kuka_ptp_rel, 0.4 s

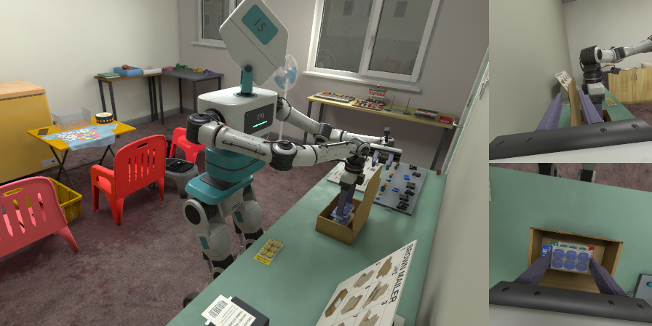R joints 81 -13 -82 47 77 -92 58, 514 94 866, -1 0 -100, -1 100 0, 92. L joints 50 40 -29 51 137 -88 94, 584 225 1029, 15 -99 0, -99 -15 0, 40. Torso joints 341. Base. Camera 764 -951 1520, -52 73 -44, 80 60 5

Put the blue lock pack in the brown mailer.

R: PTP_REL {A1 -3.42, A2 -2.03, A3 -1.31, A4 -3.84, A5 -2.17, A6 3.33, A7 -1.47}
R: GRIP(87.6)
L: PTP_REL {A1 -0.03, A2 0.02, A3 0.03, A4 -0.08, A5 0.04, A6 -0.09, A7 -0.07}
